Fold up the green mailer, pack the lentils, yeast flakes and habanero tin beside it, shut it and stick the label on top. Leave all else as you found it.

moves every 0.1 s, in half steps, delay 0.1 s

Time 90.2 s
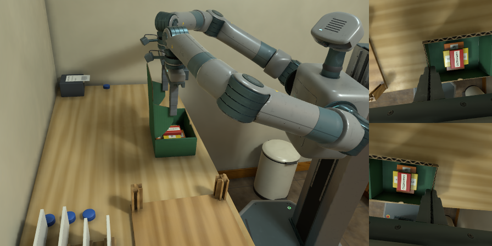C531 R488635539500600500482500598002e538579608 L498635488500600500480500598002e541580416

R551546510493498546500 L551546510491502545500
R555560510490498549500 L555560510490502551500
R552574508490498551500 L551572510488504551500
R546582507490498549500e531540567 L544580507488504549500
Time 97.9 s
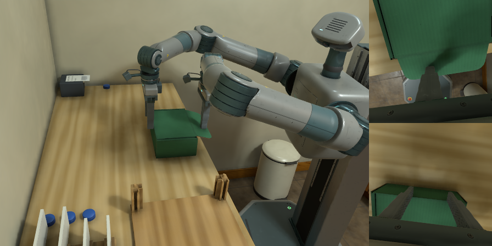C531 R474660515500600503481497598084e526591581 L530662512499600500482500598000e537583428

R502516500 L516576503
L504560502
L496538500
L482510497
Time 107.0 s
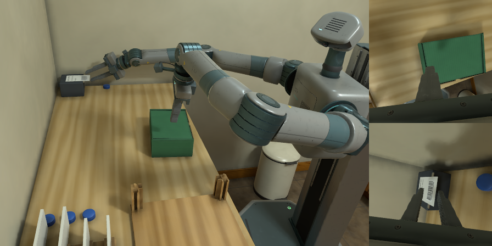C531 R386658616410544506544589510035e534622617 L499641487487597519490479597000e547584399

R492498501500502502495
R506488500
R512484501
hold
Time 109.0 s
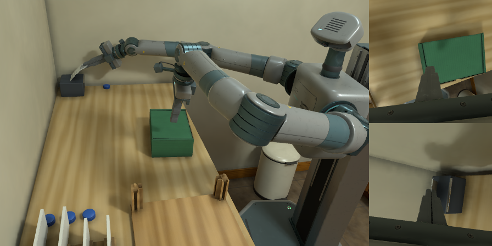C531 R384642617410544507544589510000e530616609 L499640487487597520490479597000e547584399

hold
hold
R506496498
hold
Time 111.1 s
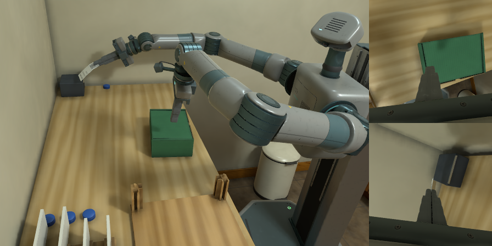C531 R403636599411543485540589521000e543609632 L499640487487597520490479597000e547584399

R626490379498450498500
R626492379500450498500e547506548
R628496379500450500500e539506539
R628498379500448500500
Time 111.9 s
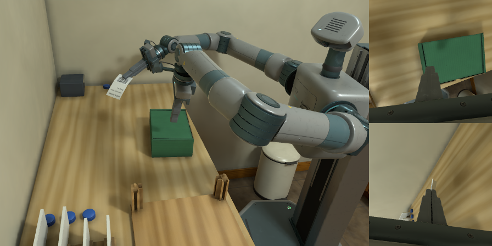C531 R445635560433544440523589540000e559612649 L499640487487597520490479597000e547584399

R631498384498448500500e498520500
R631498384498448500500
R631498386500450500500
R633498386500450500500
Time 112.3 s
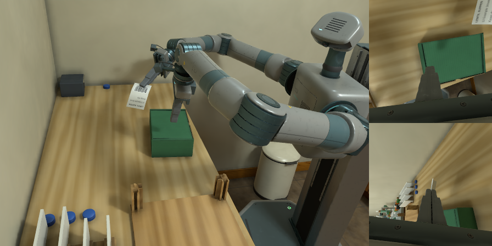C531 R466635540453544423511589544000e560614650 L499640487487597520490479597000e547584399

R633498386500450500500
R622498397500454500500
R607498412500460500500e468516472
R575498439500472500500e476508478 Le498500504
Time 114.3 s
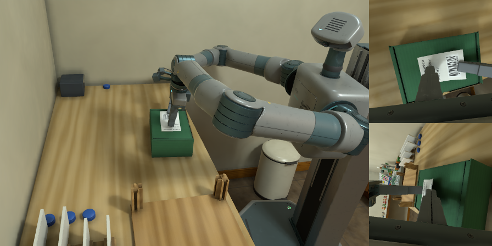C531 R494655523485544412494589545000e558629648 L496657505487597520490479597000e538590414

L502520498
hold
R502500500500502498500
hold
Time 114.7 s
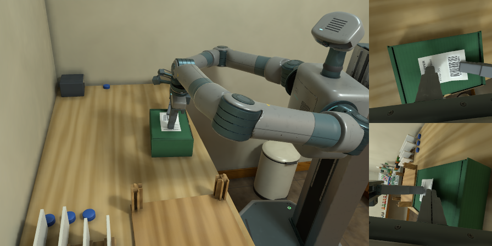C531 R494656523484544412493589545000e559630648 L496659505487597520490479597000e538592413

hold
hold
R502498498500500498514
hold
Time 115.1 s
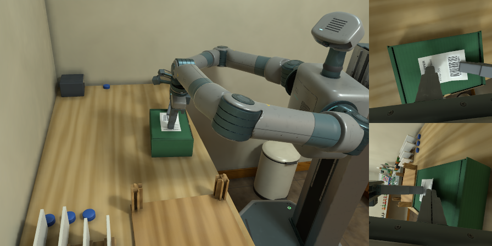C531 R494656523484544411494589545002e559630648 L496659505487597520490479597000e538592413

hold
hold
R502502504
R503496514e506488506
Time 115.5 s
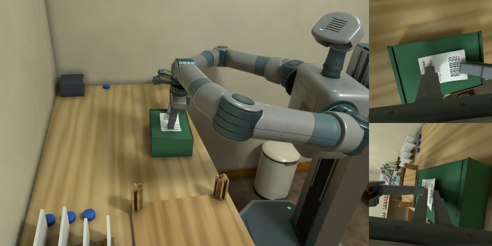C531 R494655523484543411494589545013e559630648 L496659505487597520490479597000e538592413

R506490529e515490513 L502508500
R509484541e523488520 L501492508
R515472545 L500476522
R534452549 L497478544
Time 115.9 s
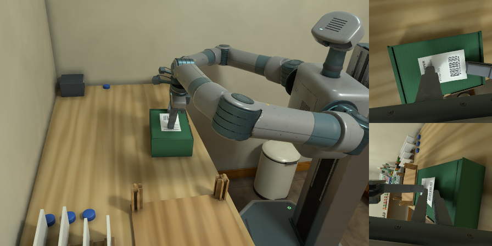C531 R495654528484544411495589545014e561629650 L496659506487597520490479597000e538592414

R554434550 L496488554
R549442536 L499512542
R531468518 L500526520
L500526502e495510508
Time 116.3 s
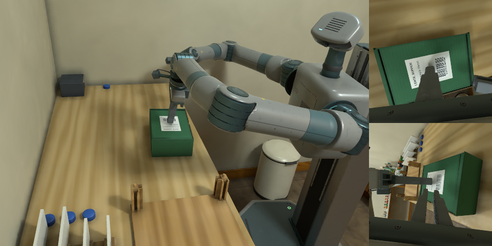C531 R502645536484544412494589545014e570625657 L495658514487597519491479597000e536591421

L500512500e498502506
L499488510
L496466526
L495462546
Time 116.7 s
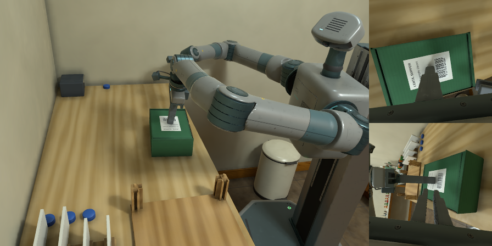C531 R502644536485544412495589545014e570625657 L495658515488597520490479597000e535591422

L496476554
L499514542
L500540522
L500542504
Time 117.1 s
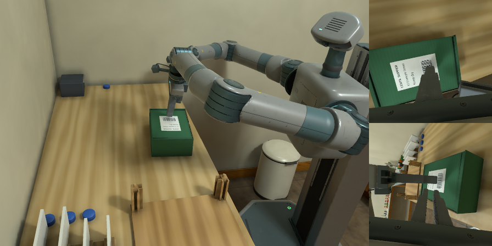C531 R502644536484544411495589545014e570625657 L494656523487597519490479597000e534590430

hold
hold
hold
hold
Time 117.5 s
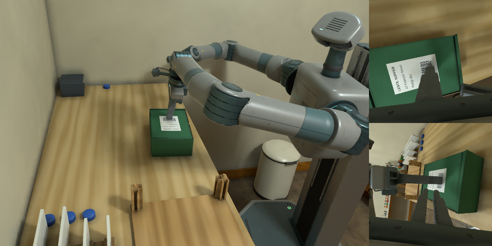C531 R503644536484544411494589545014e570625657 L494659524487597520490479597000e533592431

hold
hold
R498498498
R496498498
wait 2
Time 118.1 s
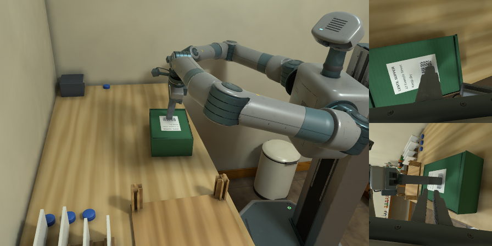C531 R502644536485544411494589545014e570625657 L494659524487597520490479597000e533592431

hold
R502488498500500500515 L502486496498500500514
R506476496500500500526 L503458492498500500535e508474503
R513462491 L510426475e517456483
R521454486502500500510 L518408449502500502517e526448454
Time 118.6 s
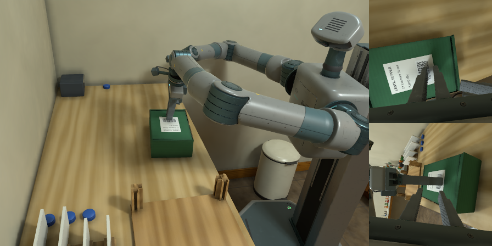C531 R502643536485544411495589545040e570624657 L494657523488597519490480597030e534591431

R525450482 L533418414
R528450480500500502510 L539442385500500500513
R526452480 L544462369
R525452482500500500510 L545470363500500500512
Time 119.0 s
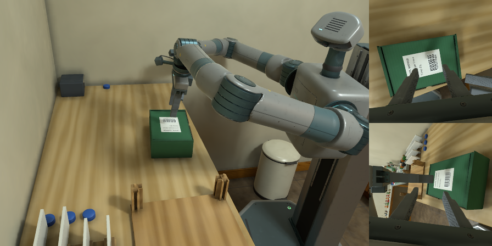C531 R505635533484544412494589546060e570621657 L498644511487597520490479597060e539583419

R527450482 L546472363e558496376
R527450482500500500510 L546472363500500500507
R530448480 L543474377498500498500
R527452482e496472496 L536478396
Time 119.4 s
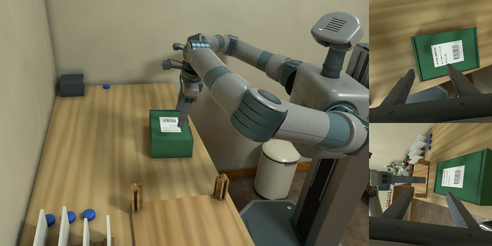C531 R509627531484544412494589546080e569617657 L505639488486597520491478597079e549582397

R519466487 L523486436
L513494467
hold
hold
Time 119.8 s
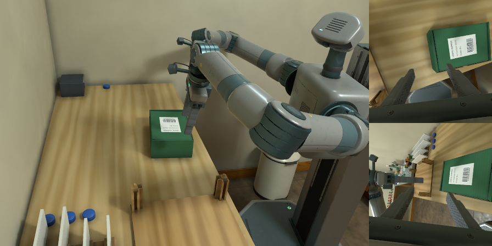C531 R513621528484544412494589545080e569613656 L510636475487597520490479597079e556583386

hold
hold
hold
R502498498
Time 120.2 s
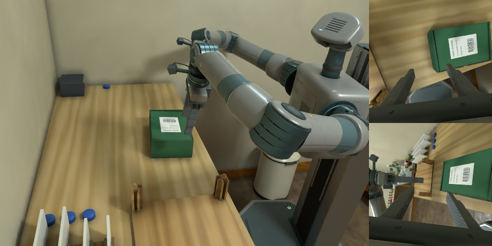C531 R513621528484544412494589545080e569613656 L510636474487597519490479597079e556583386

L502498500
hold
hold
hold
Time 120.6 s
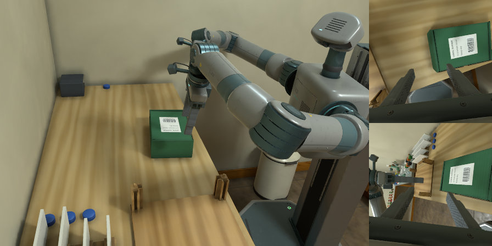C531 R513621528484544412494589545080e569613656 L510636475487597519490479597079e556583386

hold
hold
hold
hold
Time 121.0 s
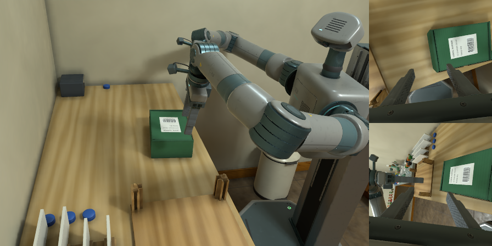C531 R513621528484544412494589545080e569613656 L510636475487597519490479597079e556583386

done
